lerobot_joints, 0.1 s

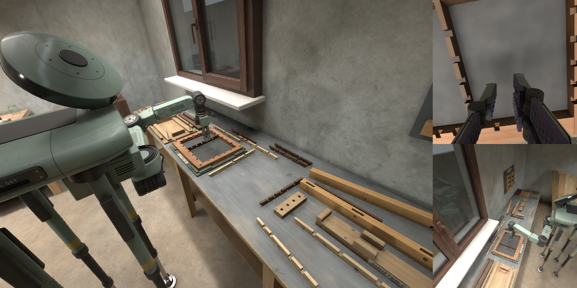R joints -87 102 80 100 78 97 -6, 633 295 102, 2 1 -100, -16 -99 -2, 21. Torso joints 565. Base. Camera 187 -646 672, 41 75 -52, 83 -54 -12
{"j1.pos": -87.5, "j2.pos": 101.7, "j3.pos": 79.6, "j4.pos": 100.4, "j5.pos": 77.6, "j6.pos": 97.0, "j7.pos": -5.6, "grip.pos": 18, "t1.pos": 565.0, "forward.pos": 0.0, "left.pos": 0.0, "turn_left.pos": 0.0}

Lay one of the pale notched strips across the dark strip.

{"j1.pos": -86.6, "j2.pos": 101.8, "j3.pos": 78.1, "j4.pos": 108.8, "j5.pos": 75.4, "j6.pos": 96.6, "j7.pos": -8.0, "grip.pos": 18, "t1.pos": 565.0, "forward.pos": -0.2, "left.pos": 0.0, "turn_left.pos": 0.0}
